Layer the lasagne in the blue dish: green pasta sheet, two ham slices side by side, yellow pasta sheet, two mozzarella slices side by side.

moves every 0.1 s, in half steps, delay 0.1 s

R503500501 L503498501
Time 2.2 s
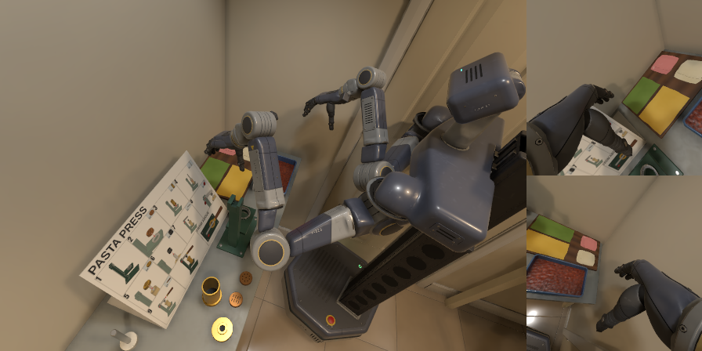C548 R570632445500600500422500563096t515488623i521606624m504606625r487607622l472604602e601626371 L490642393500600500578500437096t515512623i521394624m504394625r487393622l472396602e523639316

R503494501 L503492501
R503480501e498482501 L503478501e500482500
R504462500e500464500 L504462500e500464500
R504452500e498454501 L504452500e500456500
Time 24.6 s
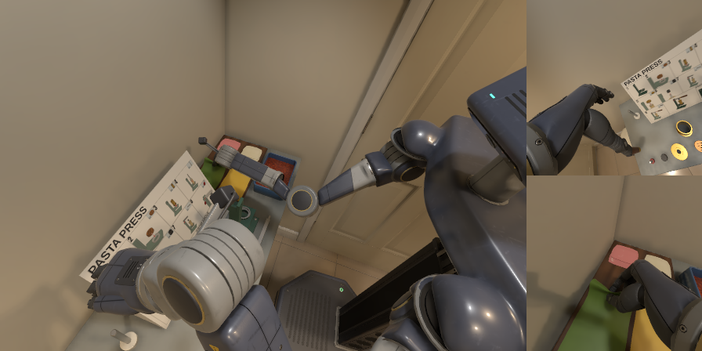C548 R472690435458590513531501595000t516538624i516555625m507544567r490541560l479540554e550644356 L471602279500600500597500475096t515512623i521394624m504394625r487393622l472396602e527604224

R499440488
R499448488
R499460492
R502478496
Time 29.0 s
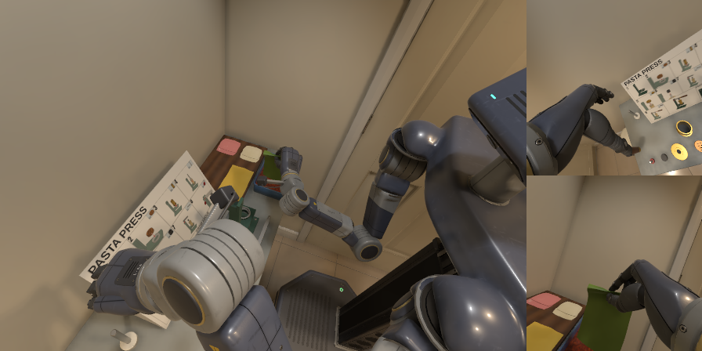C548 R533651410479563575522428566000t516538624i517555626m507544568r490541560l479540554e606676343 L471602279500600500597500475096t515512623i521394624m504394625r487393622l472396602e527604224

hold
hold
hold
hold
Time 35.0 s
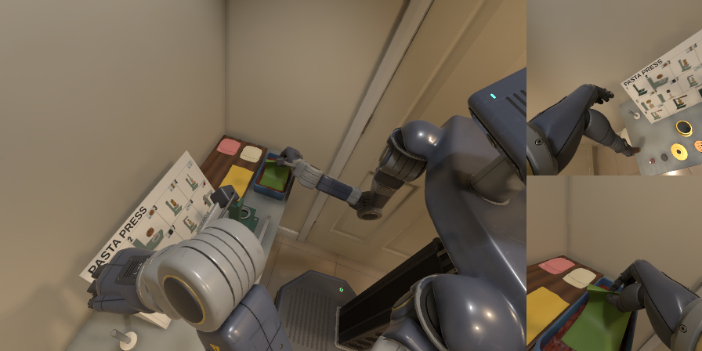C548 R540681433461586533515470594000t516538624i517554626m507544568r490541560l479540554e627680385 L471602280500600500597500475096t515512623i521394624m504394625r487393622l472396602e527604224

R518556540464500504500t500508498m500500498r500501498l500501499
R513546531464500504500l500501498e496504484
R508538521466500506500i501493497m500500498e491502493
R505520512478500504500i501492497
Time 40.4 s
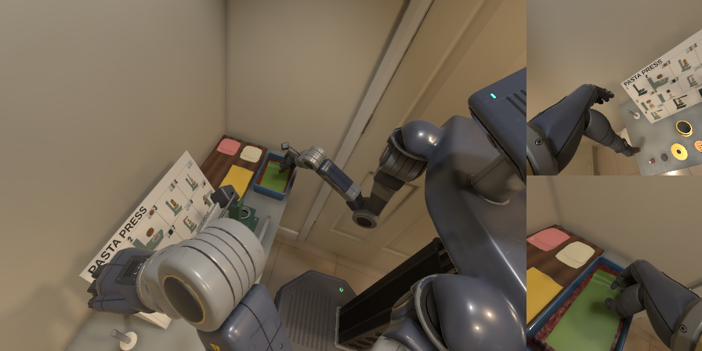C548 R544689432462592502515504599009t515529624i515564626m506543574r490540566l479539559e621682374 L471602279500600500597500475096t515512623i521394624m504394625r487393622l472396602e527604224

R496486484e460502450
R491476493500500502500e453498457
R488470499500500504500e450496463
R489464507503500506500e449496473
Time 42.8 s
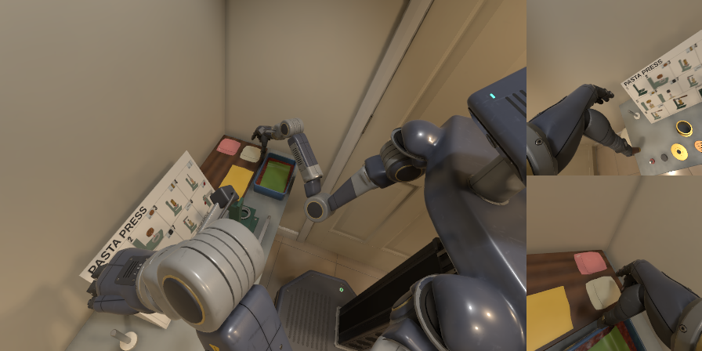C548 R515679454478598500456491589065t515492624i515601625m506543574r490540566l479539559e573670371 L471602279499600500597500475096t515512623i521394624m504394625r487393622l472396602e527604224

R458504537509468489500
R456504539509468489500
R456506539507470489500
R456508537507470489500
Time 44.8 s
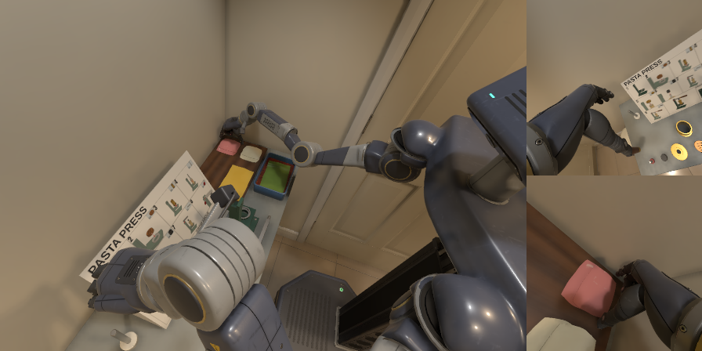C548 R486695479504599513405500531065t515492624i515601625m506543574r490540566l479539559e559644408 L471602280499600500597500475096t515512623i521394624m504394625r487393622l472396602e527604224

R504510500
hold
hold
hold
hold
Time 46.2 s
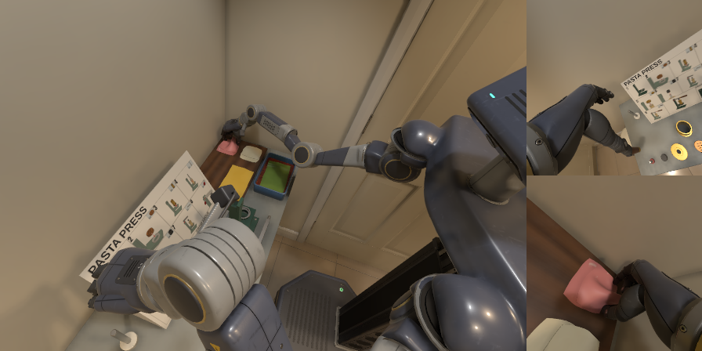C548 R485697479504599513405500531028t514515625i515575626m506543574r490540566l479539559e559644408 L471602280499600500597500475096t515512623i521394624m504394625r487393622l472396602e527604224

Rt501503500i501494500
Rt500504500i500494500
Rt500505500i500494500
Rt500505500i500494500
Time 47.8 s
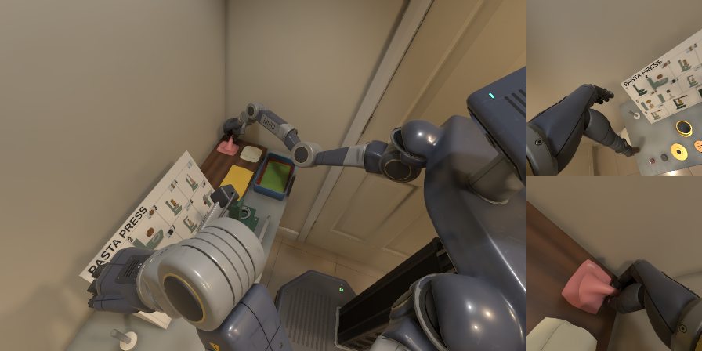C548 R486693479504599513405500531000t515535625i517551626m506543574r490540566l479539559e559644408 L471602280500600500597500475096t515512623i521394624m504394625r487393622l472396602e527604224

R502432500t500508499
R504422500t500505498i501497499e484474498
R504426500t500510497i501492497m500500499
R502440498t501514495i502487495m500500497r500500497l501501498
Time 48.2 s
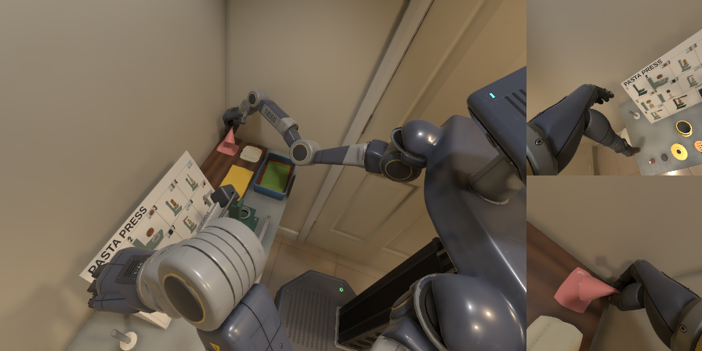C548 R486679480504599513405499531000t515536625i517552626m506543574r490540566l479539559e557641407 L471602280499600500597500474096t515512623i521394624m504394625r487393622l472396602e527604224

R502462500t501516495i502485495
R502482500m500500497r500500497l501500497
Rm500500497r500500497l500500498
Rm500500497l500500498
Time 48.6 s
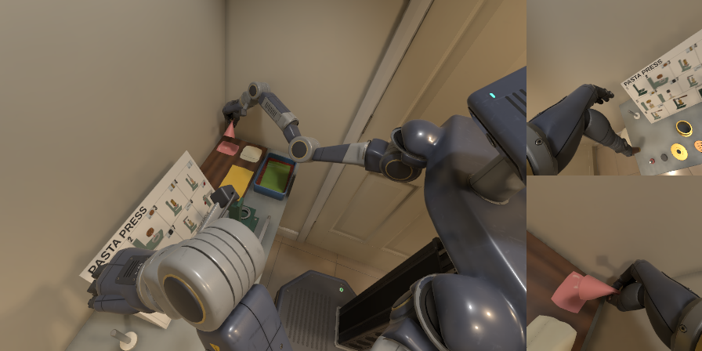C548 R486673479504599513405500531000t515537625i516552626m507544570r491540562l479539556e555638408 L471602280500600500597500475096t515512623i521394624m504394625r487393622l472396602e527604224

Rm500500497r499500497l500500498
Rm500500497l500501498
R517498488498500502500m500500497r500501497l500501498
R536498476m500500497l500501498
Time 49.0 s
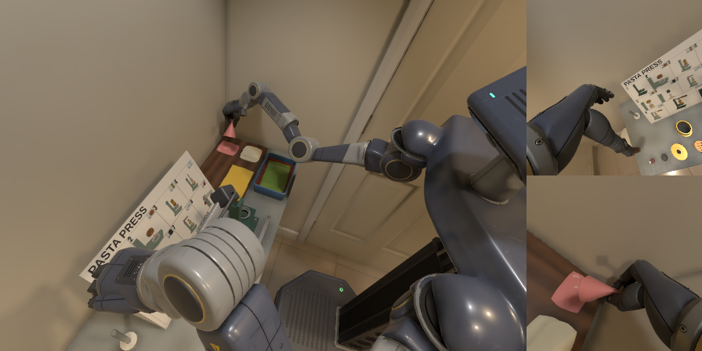C548 R487673479503599512405499531000t515537625i516552626m507544566r490540559l479540553e555639407 L471602280500600500597500475096t515512623i521394624m504394625r487393622l472396602e527604224

R556500460498500500500m500500497r500501498l500501498
R569498448496500500500m500501498
R578498443494500501500r499501499l500501499
R584498441494500501500m500501499
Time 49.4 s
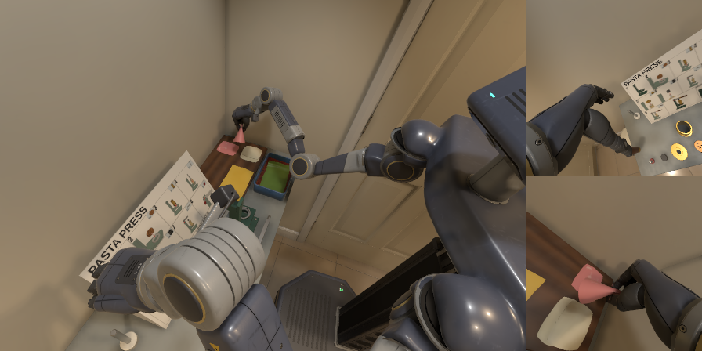C548 R501672468502599510405499531000t515537625i516552626m507544563r490541557l478541552e559653397 L471602280500600500597500475096t515512623i521394624m504394625r487393622l472396602e527604224

R588500438494500501500r500501499
R588500438494500501500r500501499e528546457
R588498438492500501500e530540461
R588498438492500501500e535538466
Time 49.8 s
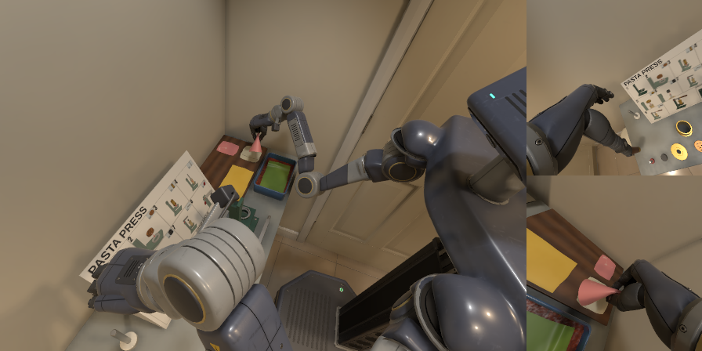C548 R520672455501600507405498531000t515537625i516552626m507545563r490542556l478542551e566664387 L471602280500600500597500475096t515512623i521394624m504394625r487393622l472396602e527604224

R588500438494500499500e541536467
R586504438494500499500e545536467
R575526452492500501500e551536468
R559554471492500501500
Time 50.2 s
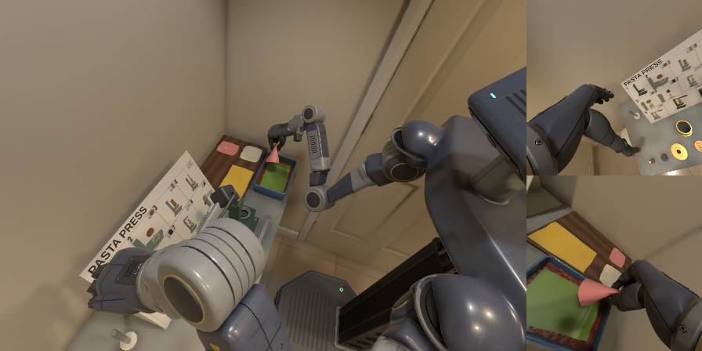C548 R537674442500600503405499532000t515537625i516552626m507545563r490543556l478542551e577672379 L471602279500600500597500475096t515512623i521394624m504394625r487393622l472396602e527604224

R538568496
R520566516496500500500
R510550521
R508532519
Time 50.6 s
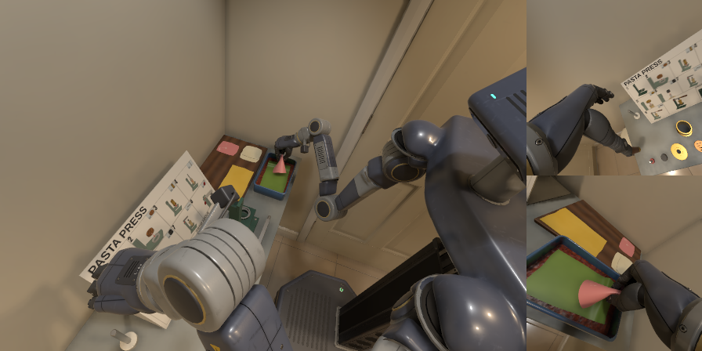C548 R543688443500600500405500532000t515537625i516552626m507545563r490543556l478542551e586677376 L471602280500600500597500475096t515512623i521394624m504394625r487393622l472396602e527604224

R505516512
R505506506
hold
hold
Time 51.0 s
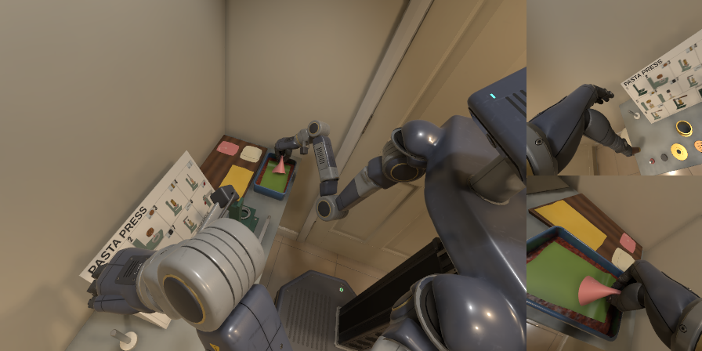C548 R543690445500600500405500532000t515537625i516552626m507545563r490543556l478542551e587677376 L471602279500600500597500475096t515512623i521394624m504394625r487393622l472396602e527604224

R502498500t501515495
R502496500t500507498i501494498m500500502r500500501l500499501
R500492500t499482502i498521503m500499506r500500503l500500503
R500490500t500459500i499542501m500498508r500498508l501498506
R502484500t500457499i499546499m500500506r500499505l501499504
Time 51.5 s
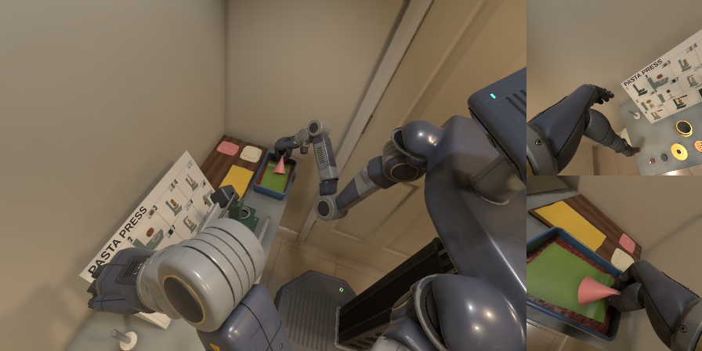C548 R543689445500600500405500532023t514520627i515572629m507544568r490542560l478541554e586677377 L471602280500600500597500475096t515512623i521394624m504394625r487393622l472396602e527604224

R502478500t500471497i500531496m500501504l500499502
R492466503t500488497m500500504r500500502l500500502
R477456509
R450464521r500500502
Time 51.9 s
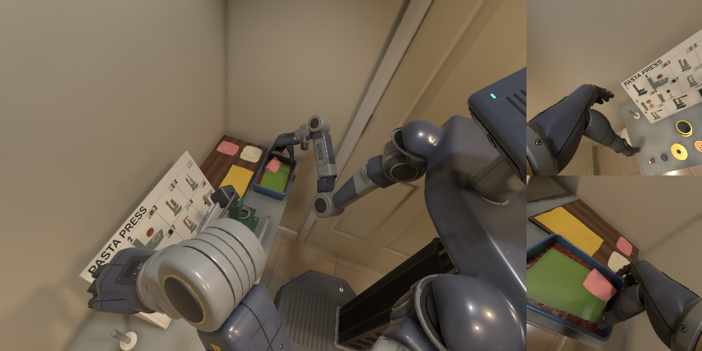C548 R541682446500600500405500532067t515491624i515603625m507543574r490541564l478540558e580674380 L471602279499600500597500475096t515512623i521394624m504394625r487393622l472396602e527604224

R427478530r500500502l501500501
R413492535e446462522
R408500538r500499501l500499501
R405504536l500499501
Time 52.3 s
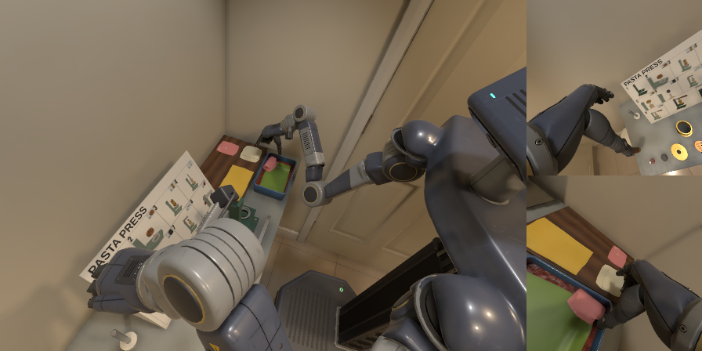C548 R522680453500600499405500531067t515491624i515603625m507543574r490541566l479540559e569666386 L471602280499600500597500475096t515512623i521394624m504394625r487393622l472396602e527604224

R407504536
R407506536
R408510538
R411520536
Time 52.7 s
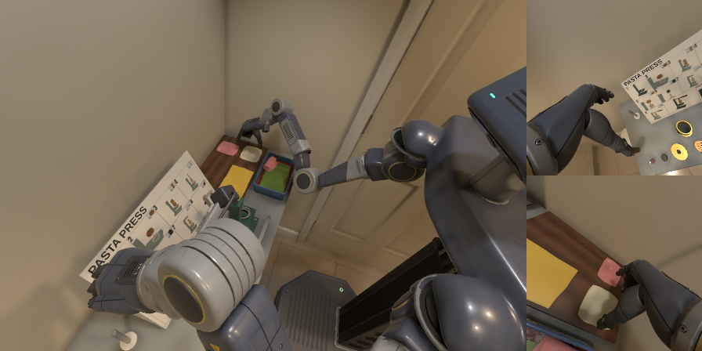C548 R501681462501600499405501531067t515491624i515603625m507543574r490540566l478539560e561656393 L471602280499600500597500475096t515512623i521394624m504394625r487393622l472396602e527604224

R417528533
R431534528
R448536520
R465532514
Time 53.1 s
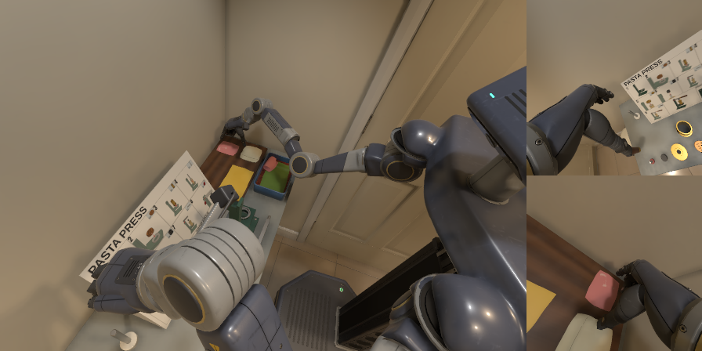C548 R486688468501600500405501531067t515491624i515603625m507543574r490540566l478539560e557647402 L471602280499600500597500475096t515512623i521394624m504394625r487393622l472396602e527604224

R479522508
R490512503
hold
hold
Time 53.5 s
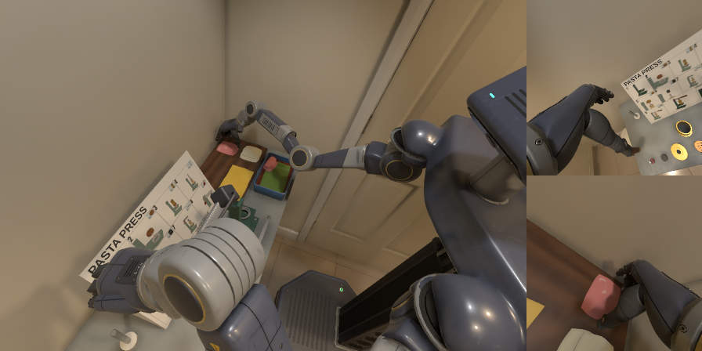C548 R482691469500600500405500532067t515491624i515603625m507543574r490540566l478539560e557645404 L471602280499600500597500475096t515512623i521394624m504394625r487393622l472396602e527604224

hold
R502514500
R502526500
R504528500
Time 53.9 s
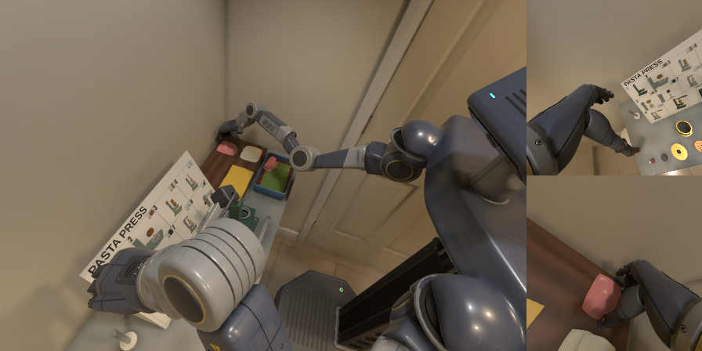C548 R482695469500600500405500532067t515491624i515603625m507543574r490540566l478539560e557645404 L471602280499600500597500475096t515512623i521394624m504394625r487393622l472396602e527604224

R504520498
R504510498
hold
hold
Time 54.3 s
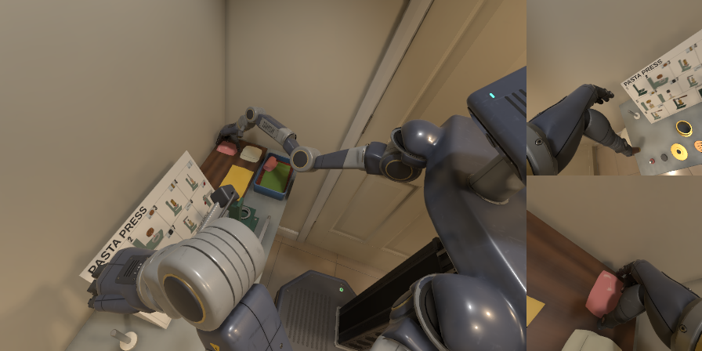C548 R483698469500600500405500532067t515491624i515603625m507543574r490540566l478539560e558646404 L471602280499600500597500475096t515512623i521394624m504394625r487393622l472396602e527604224

R502498498t500507501i500496501
R500496498t500515501i500488501
Ri500488500
Rt500511500i500490500
Rt500511500i500489500
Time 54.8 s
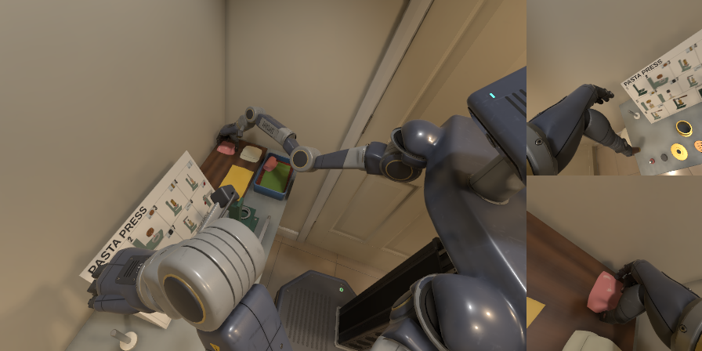C548 R482697469500600500405500532048t515504625i515591625m507543574r490540566l478539560e558646404 L471602280499600500597500475096t515512623i521394624m504394625r487393622l472396602e527604224

Rt500512500i500488500
Rt500511500i500490500
Rt500502500i500496500
R504498500t500501500i500495500
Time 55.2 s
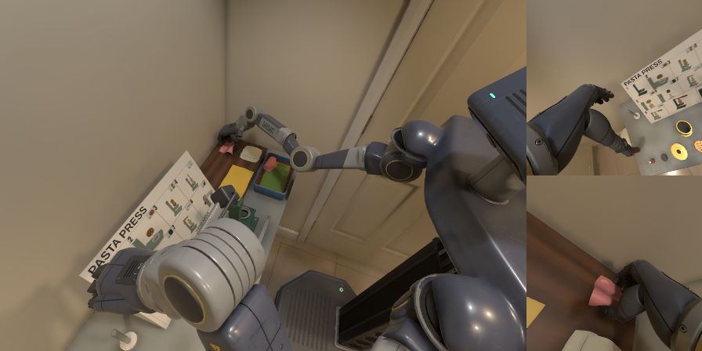C548 R482697469500600500405500532031t515515625i515579626m507543574r490540566l478539560e558646404 L471602280499600500597500475096t515512623i521394624m504394625r487393622l472396602e527604224

R504498502t500502500i500494500
Rt500503500
R502498500t500504500i500494500
Rt500505500i500494500
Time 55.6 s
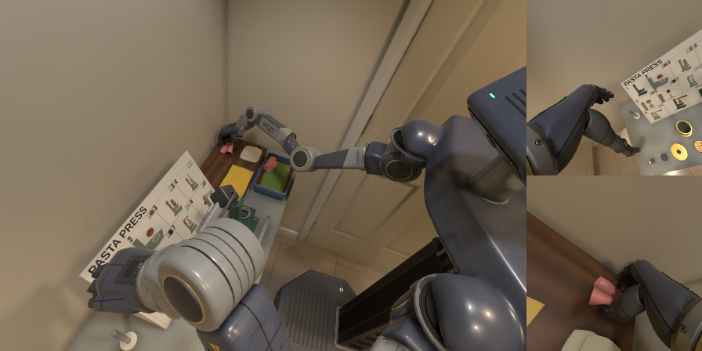C548 R483697469500600500405500532026t515517625i515573626m507543574r490540566l478539560e558646404 L471602280500600500597500475096t515512623i521394624m504394625r487393622l472396602e527604224

Rt500505500i500493500
Rt500506500i500493500
Rt500506500i500493500
Rt500506500i501493500
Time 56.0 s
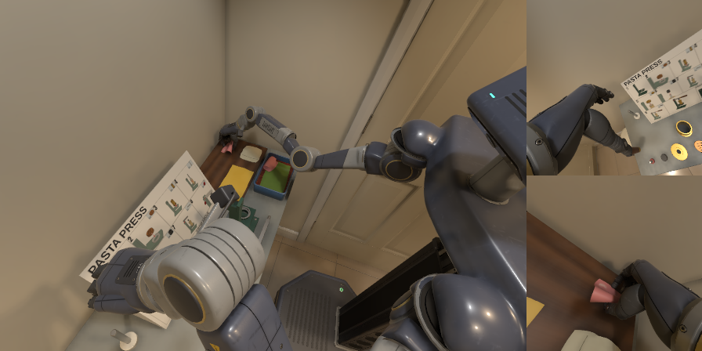C548 R482697469500600500405500532015t515524625i515565626m507543574r490540566l478539560e558646404 L471602280499600500597500475096t515512623i521394624m504394625r487393622l472396602e527604224

Rt500506499i501492499
Rt500506499i501492499
Rt500505500i501494500
Rt500504500i500495500
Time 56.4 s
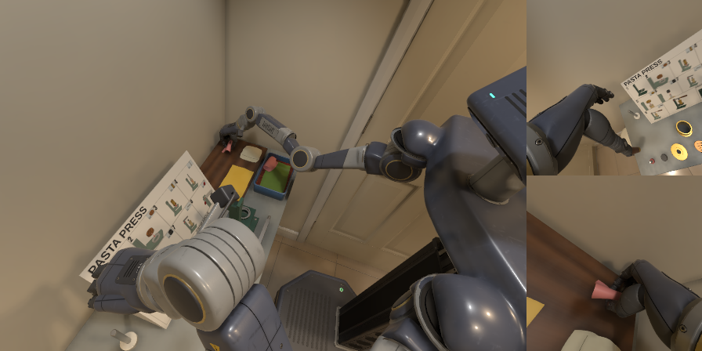C548 R482697469500600500405500532004t515531624i516557626m507543574r490540566l478539560e558646404 L471602280499600500597500475096t515512623i521394624m504394625r487393622l472396602e527604224

R504492500t500504500i501494500
R504486500t500505500i501494499
R502474498t500505500i501494499
R502460498t500505500i501495499
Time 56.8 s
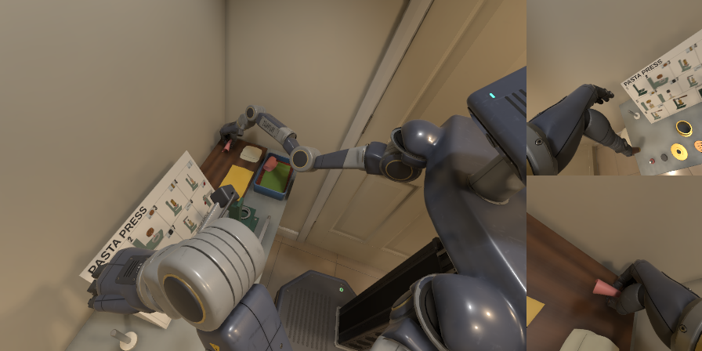C548 R483694469500600500405500532000t515535625i517552626m507543574r490540566l478539560e557646404 L471602280500600500597500475096t515512623i521394624m504394625r487393622l472396602e527604224

R502448500t500506500
R502442500t500508499e486480498
R502444500t501507498i501494498
R502454500t501511496i501488496m500500498r500500498l501501498
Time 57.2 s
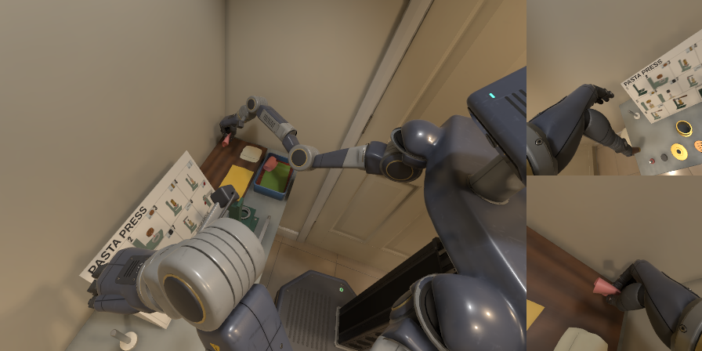C548 R483683469500600500405500532000t515536626i517553626m507543574r490540566l478539560e555643403 L471602280499600500597500475096t515512623i521394624m504394625r487393622l472396602e527604224

R502470500t501515495i502484494m500500497r500500497
R502486500m500500497r500500497l501500497
Rm500500497r500500497l500500498
Rm500500497r500500497l500500498
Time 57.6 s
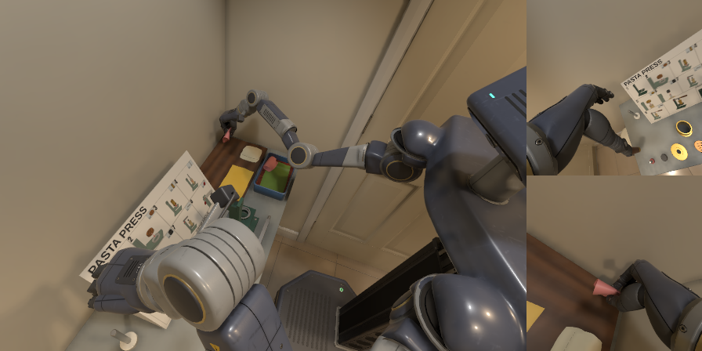C548 R482679469500600500405500532000t515536625i517551625m507544570r490540562l479540556e554641403 L471602280500600500597500475096t515512623i521394624m504394625r487393622l472396602e527604224

Rm500500497r500500497l500500498
R504498498m500500497r500500497l501501498
R517498486m500500497l501501498
R531500469m500500497r500501497l500501498
R547500453m500500497l500500498
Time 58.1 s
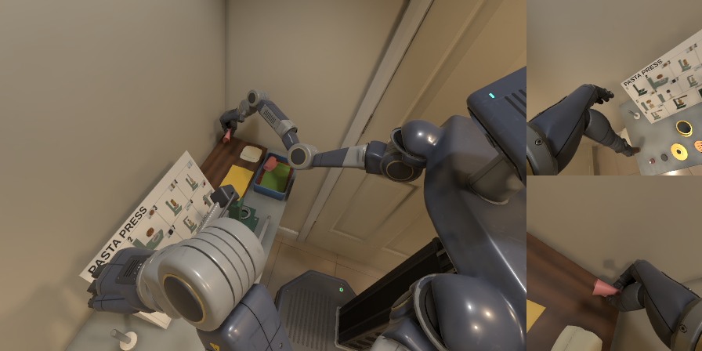C548 R485679467500600500405500532000t515536625i517551625m507544566r490540559l479541554e555646400 L471602280500600500597500475096t515512623i521394624m504394625r487393622l472396602e527604224

R558498443m500501498l500500498
R568498436m500501498r500501499l500501499
R571498430l500501499
R573500428m500501499r499502499
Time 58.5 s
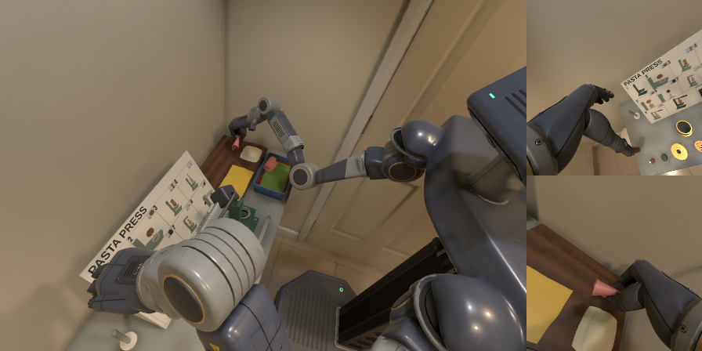C548 R495678456499600501405499532000t515536625i517551625m507544564r490541557l478541552e559656390 L471602279500600500597500475096t515512623i521394624m504394625r487393622l472396602e527604224

R575500430e538546446
R575500430
R573500428
R573500428498502498500
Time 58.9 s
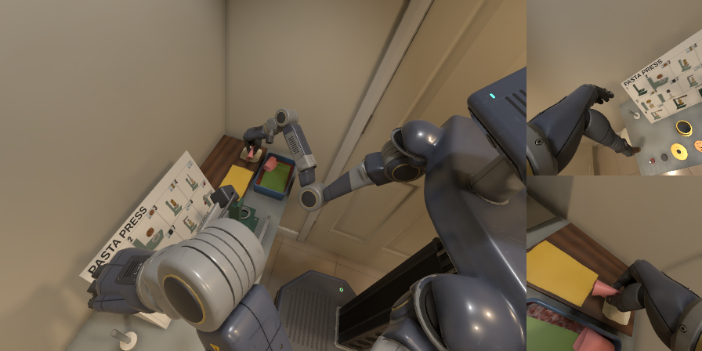C548 R513678439499600501405499532000t515536625i517551625m507545562r490543556l478542551e572670375 L471602279500600500597500475096t515512623i521394624m504394625r487393622l472396602e527604224

R573500430
R571510434
R566524439
R549538452
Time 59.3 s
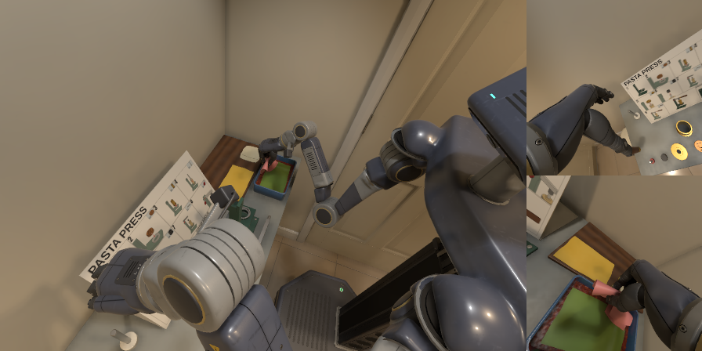C548 R527679425499600501405499533000t515536625i517551625m507545562r490543556l478542551e585676370 L471602279500600500597500475096t515512623i521394624m504394625r487393622l472396602e527604224

R529548473
R515544488
R508534495
R504520498
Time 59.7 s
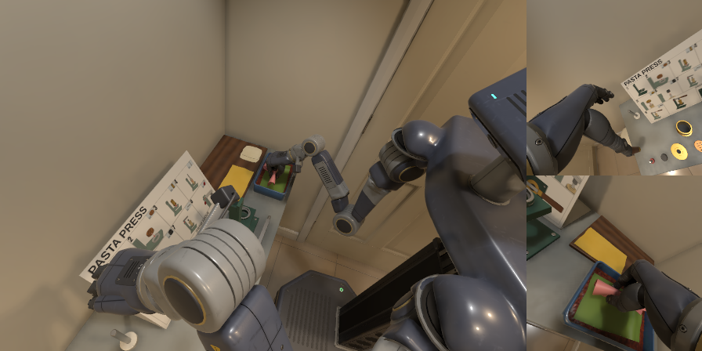C548 R534689418500600500405500533000t515536625i517551625m507545563r490543556l478542551e605681368 L471602279500600500597500475096t515512623i521394624m504394625r487393622l472396602e527604224

R502506500
hold
hold
hold
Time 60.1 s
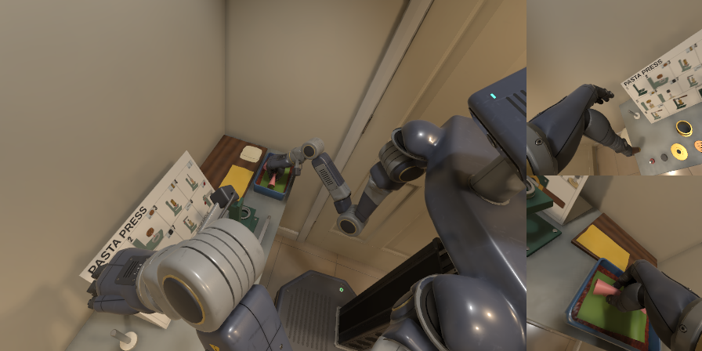C548 R534691418500600500405500533000t515536625i517551625m507545562r490543556l478542551e606682368 L471602279500600500597500475096t515512623i521394624m504394625r487393622l472396602e527604224

Rt501514495i502488495
R502496500t501500499i500503500m500499504r500499502l500499501
R502494500t500480500i498525502m500498507r500499503l501499503
R502494500t500469500i498536500m500499506r500499506l501498507
R502490500t500472499i499531499m500500504r500499505l501498507
